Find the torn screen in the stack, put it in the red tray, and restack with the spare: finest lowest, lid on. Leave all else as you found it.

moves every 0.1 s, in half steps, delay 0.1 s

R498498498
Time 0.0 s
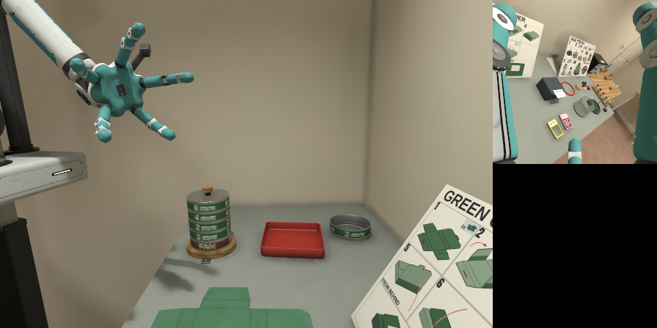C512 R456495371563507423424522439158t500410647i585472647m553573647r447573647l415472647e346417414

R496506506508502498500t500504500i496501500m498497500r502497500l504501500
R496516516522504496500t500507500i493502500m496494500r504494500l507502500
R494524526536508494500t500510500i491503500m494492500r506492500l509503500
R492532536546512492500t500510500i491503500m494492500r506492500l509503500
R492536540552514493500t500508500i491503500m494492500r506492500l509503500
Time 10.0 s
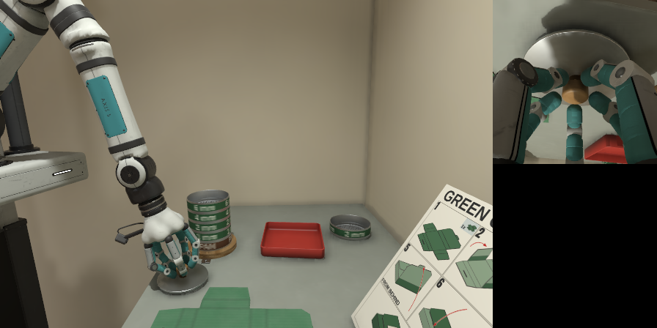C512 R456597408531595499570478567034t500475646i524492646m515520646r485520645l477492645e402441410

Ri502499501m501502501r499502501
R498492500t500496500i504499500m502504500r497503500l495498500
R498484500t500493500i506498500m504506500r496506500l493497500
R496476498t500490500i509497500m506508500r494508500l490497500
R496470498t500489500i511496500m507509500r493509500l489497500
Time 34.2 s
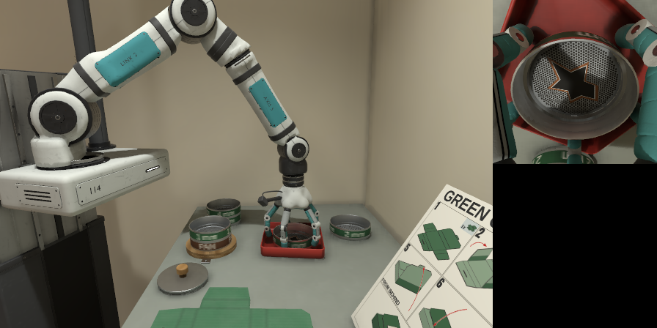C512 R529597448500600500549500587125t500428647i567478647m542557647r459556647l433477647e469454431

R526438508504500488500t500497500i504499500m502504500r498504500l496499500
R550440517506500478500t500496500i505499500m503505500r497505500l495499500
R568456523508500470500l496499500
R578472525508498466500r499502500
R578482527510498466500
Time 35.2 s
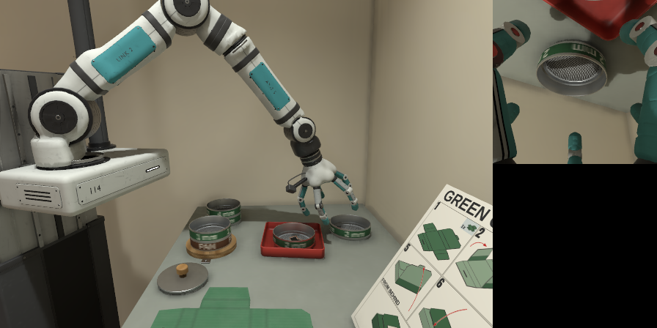C512 R560580458540591512543470585135t500425647i572477647m544562647r456561647l428477647e466449431

R498498498500500498500
hold
hold
R504502502498502506500
R514506504498504514500
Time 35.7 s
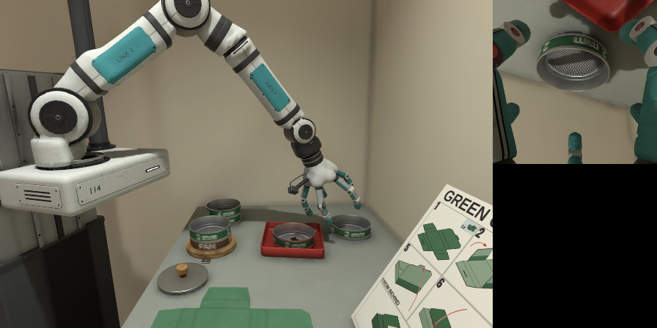C512 R561580458542590512542469585135t500425647i572477647m544562647r456561647l428477647e466450431

R524510506498506522500
R530514506496508526500
R532516508494508528500
R532516508494508528500
R530518508494508528500
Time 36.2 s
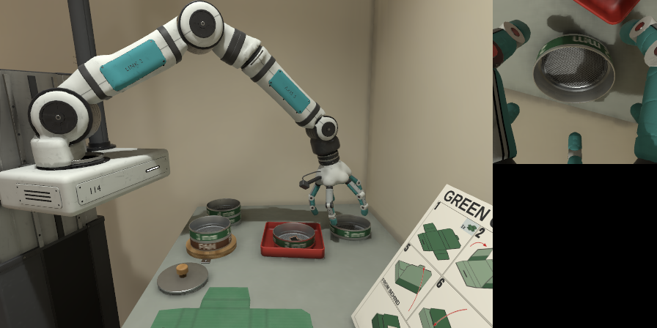C512 R567584460523597506552482583135t500425647i572477647m544562647r456561647l428477647e474462434

R528522508494508526500
R522536506496508520500
R516550504496506514500t500502500i499500500m500499500l501500500
R508548500498502508500t500506500i496501500m498496500r502497500l504501500
R502536500t500509500i493502500m496494500r504494500l507502500
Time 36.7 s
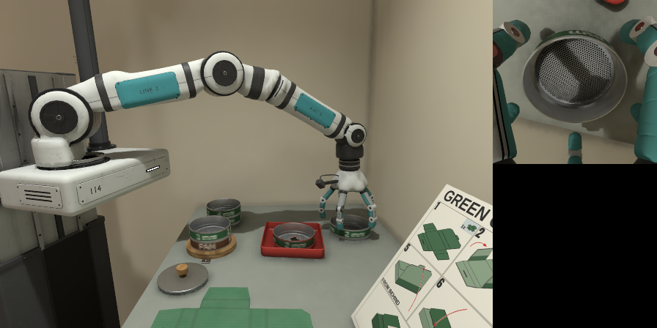C512 R574593462501600500560499580135t500425647i572477647m544561647r456561647l428477647e484488436

R498518498t500510500i490503500m494492500r506492500l509503500
Rt500507500i489503500m493491500r506491500l510503500
Rt500499500i495502500m497496500r503496500l504502500
Rt500495500i498501500r501498500l502501500
Rt500501500i491503500m494492500r506492500l510503500
Rt500509500i482506499m489485499r511485499l518506499
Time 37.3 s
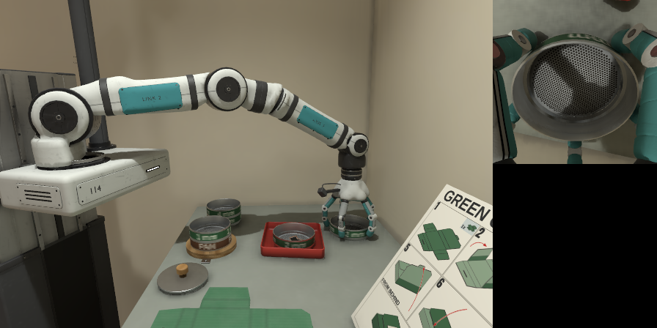C512 R575599462500600500560500580119t500432647i563479646m540554647r460555647l436479647e485494436

Rt500512500i479507499m487482499r513483499l521508499
R496494500
hold
Ri480508499
Rm487484499
hold
R498490498
R498476498
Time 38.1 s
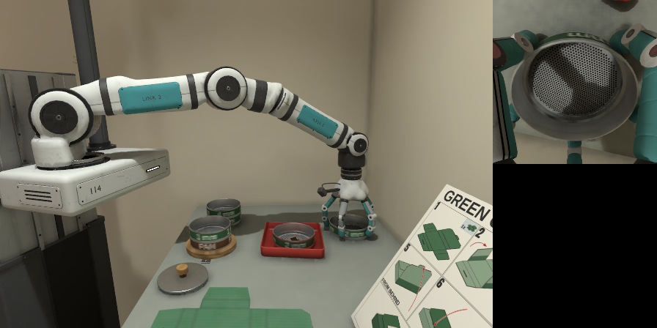C512 R575599462500600500560500580115t500434647i562479647m538552646r461552646l438479646e485494437

R492456498
R484434496
R470428492500498500500
R446442483500496500500
R424460477500494500500
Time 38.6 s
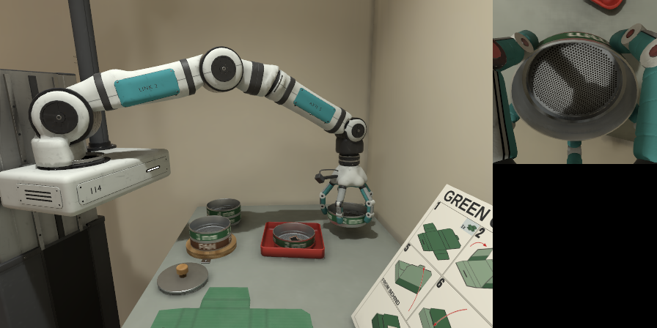C512 R572586462500600500560500580114t500434647i562479647m538552646r461552646l438479646e482480436

R414470473500492502500
R410476473500492502500
R408480471500494502500
R406480471500494502500
R408482473500492500500
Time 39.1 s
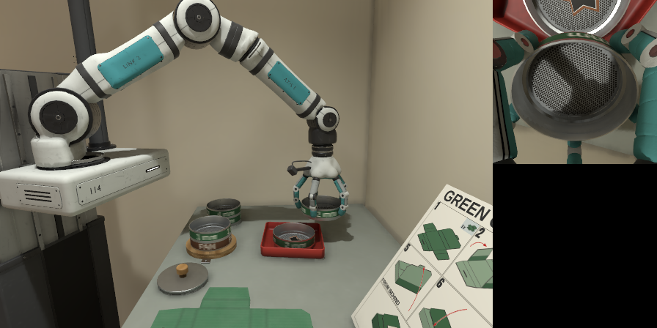C512 R549579455500600500555499584114t500434647i562479647m538552646r461552646l438479646e470454432

R414484475498492500500
R430486479498494502500
R452490485500496502500
R476494492
hold
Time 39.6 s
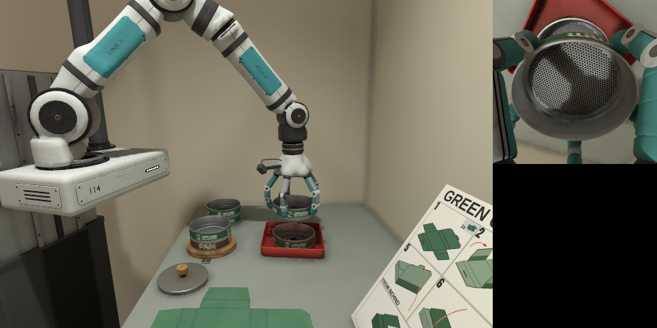C512 R529575449501600500549500587114t500434647i562479647m538552646r461552646l438479646e458441429

hold
hold
B499500500
B492497500
B481493500
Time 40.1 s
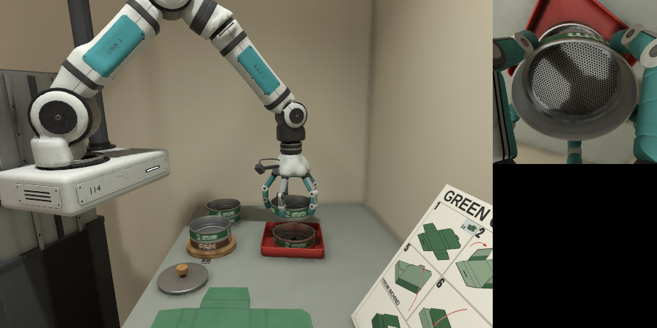C512 R528575449500600500549500587114t500434647i561479647m538552646r461552646l438479646e458441429

B469489500
B458485500
B449483500
B444481500
B443480500
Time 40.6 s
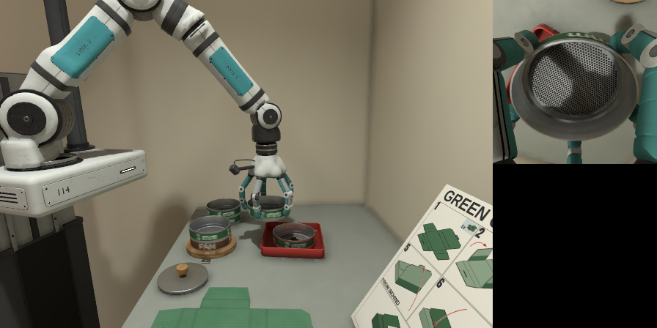C512 R508575449500600500549500587114t500434647i561479647m538552646r461552646l438479646e438440429

B444480500
B447481500
B453484500
B462487500
B474491500
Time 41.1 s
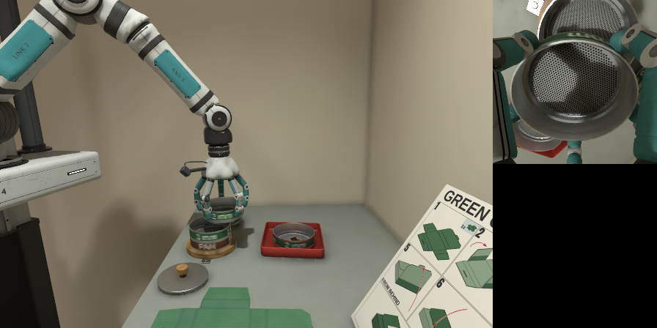C512 R476575449500600500549500587114t500434647i561479647m538552646r461552646l438479646e407441429

B486495501
hold
hold
hold
hold
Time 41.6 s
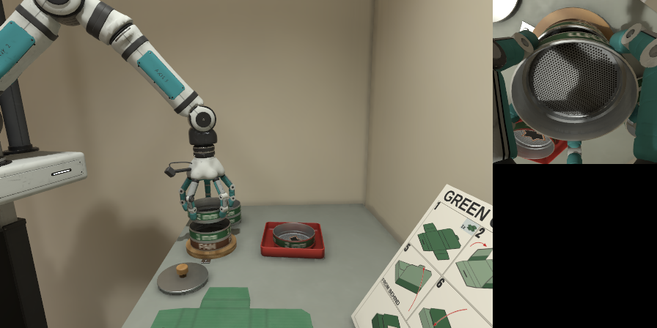C512 R469575450500600500549500587114t500434647i561479647m538552646r461552646l438479646e399441430

hold
hold
hold
hold
R498518496
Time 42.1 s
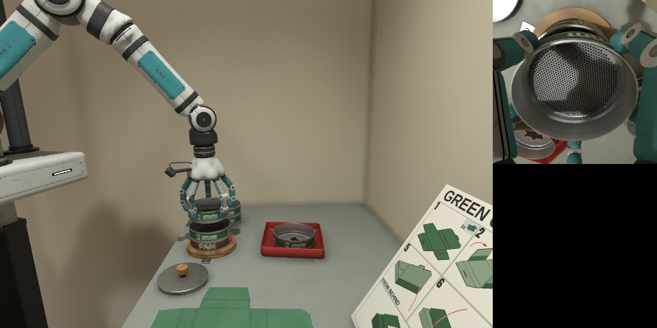C512 R469575450500600500549500587114t500434647i561479647m538552646r461552646l438479646e399441430

R498538494
R498536496
R498520500t500507500i485507499m490488500r510488500l515507500
R498508500t500502500i495502500m497496500r503496500l505502500
R498502498t500499500i501500500m501500500r500501500l499500500
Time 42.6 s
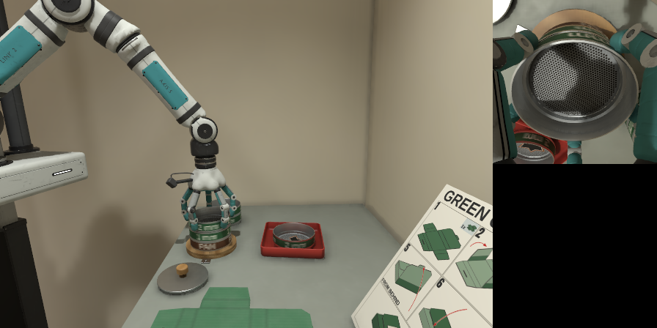C512 R469583449500600500549500587115t500434647i562479647m538552647r461553647l437479647e402444430

hold
Rt500499500m500501500r499500500l499500500
Rt500499500i501500500r499500500
Rt500497500i502499500m501502500r498502500l497499500
Rt500495500i506498500m504505500r497505500l495499500
Ri505499500
Rm502503500
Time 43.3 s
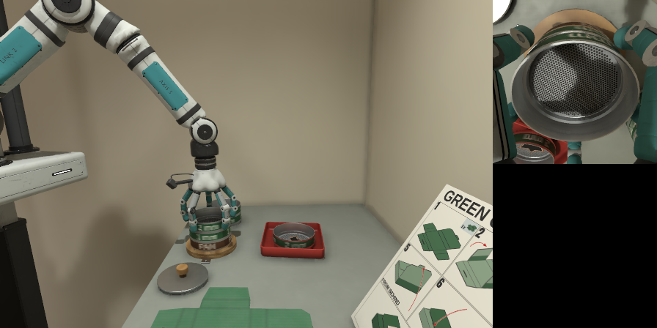C512 R469583449500600500549500587126t500428647i567477647m542557647r458557647l433477646e403445430

Rm500501500r500501500
R496484500t500499500i501500500m500501500r500501500l499500500
R496462500t500497500i503499500m502503500r498503500l497499500
R496444514502498494500
R493436540504492488500
